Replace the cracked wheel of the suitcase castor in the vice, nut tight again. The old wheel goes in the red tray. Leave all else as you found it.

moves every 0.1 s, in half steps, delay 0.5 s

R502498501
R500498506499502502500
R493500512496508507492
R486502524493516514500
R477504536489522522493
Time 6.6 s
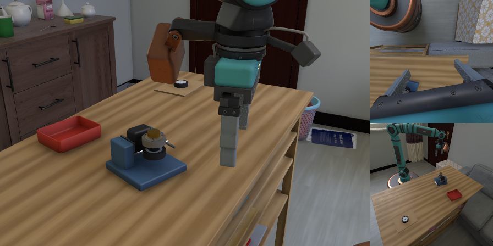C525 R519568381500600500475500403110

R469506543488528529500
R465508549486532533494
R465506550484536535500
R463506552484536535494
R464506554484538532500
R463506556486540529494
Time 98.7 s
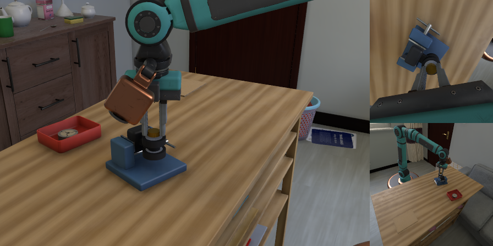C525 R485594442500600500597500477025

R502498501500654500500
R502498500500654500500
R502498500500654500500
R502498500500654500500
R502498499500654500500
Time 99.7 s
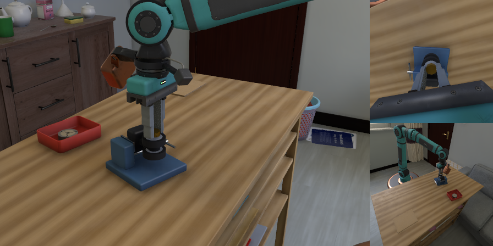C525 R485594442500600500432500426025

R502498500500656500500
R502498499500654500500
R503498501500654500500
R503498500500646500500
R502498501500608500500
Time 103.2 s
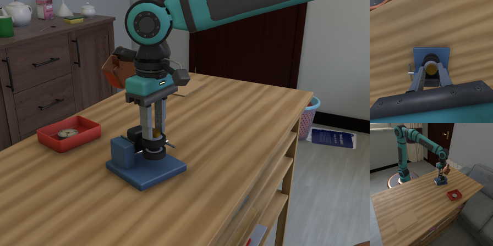C525 R485594442501600500463500407032

R502496501500354500500
R502496501500354500500
R500496500500354500500
R502498499500362500500
R502498499500398500500
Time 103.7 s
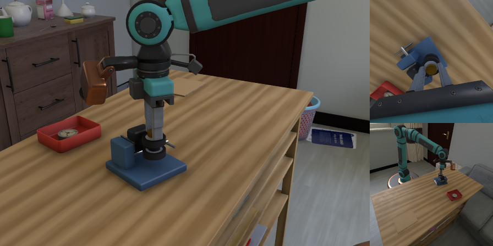C525 R485594442500600500557500418032

hold
hold
R502498500500492500468
hold
hold
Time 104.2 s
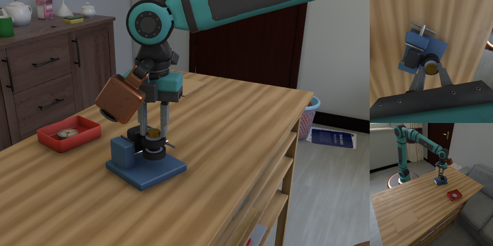C525 R485594442500600500600500500032

hold
R502498500500508500500
R502498500498544500500
R502498500498586500500
R502498500500620500500
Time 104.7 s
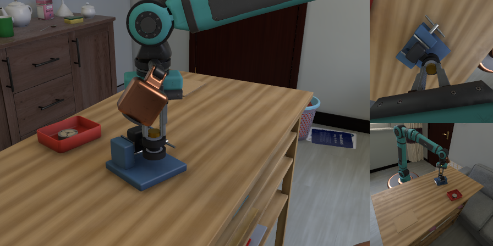C525 R485594442500600500598500517025

R502498500500636500500
R502498502500642500500
R503498501500644500500
R503498501500646500500
R503498500500646500500
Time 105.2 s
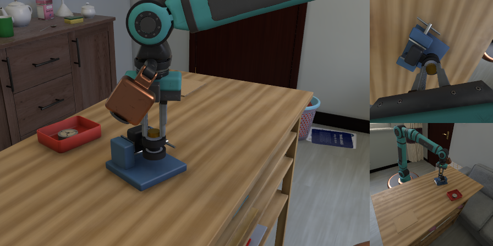C525 R485594442500600500598500482024

R503498500500646500500
R502498501500644500500
R502498500500644500500
R502498500500644500500
R502498500500646500500
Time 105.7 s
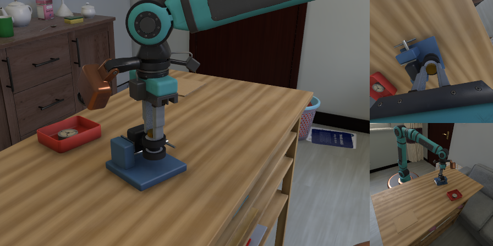C525 R485594442500600500541500409024

R502498499500646500500
R503498501500646500500
R503498500500644500500
R503498500500644500500
R503498499500642500500
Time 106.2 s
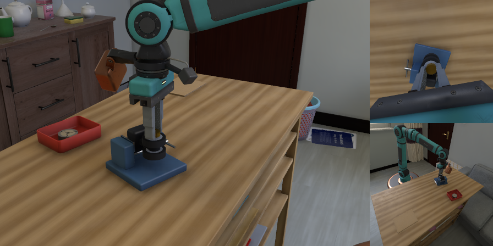C525 R485594442500600500447500415024

R502498499500630500500
R502498500500616500500
R502498500500606500500
R502498499500600500500
R502498499501598502500
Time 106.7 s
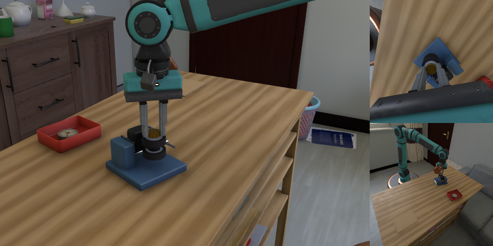C525 R485594442500600500400500497024

R502498499500594500500
R503498500500570500500
hold
hold
hold
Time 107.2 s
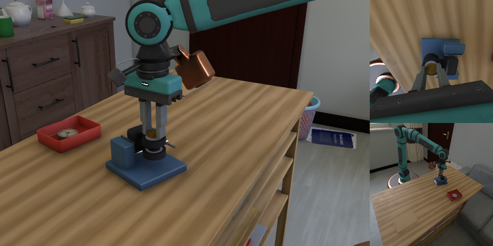C525 R485594442500600500423500564025

hold
hold
R503498499500504500514
hold
hold
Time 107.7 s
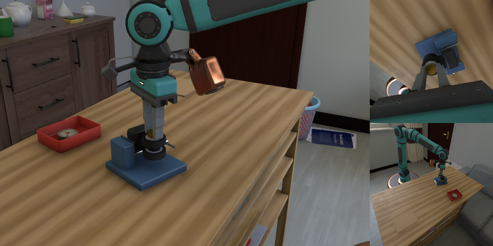C525 R485594442500600500445500584024

hold
R502494501499500502503
R500480500
R502462501500496504511
R500448500502488511500
R502440501504476519511
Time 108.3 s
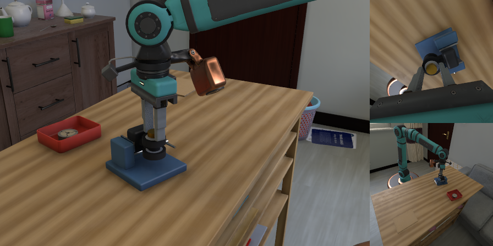C525 R485594442500600500447500584038

R507438500507468526500
R513438500507464530508
R524442499510462532500
R531446499511462532506
R537450499510464532500
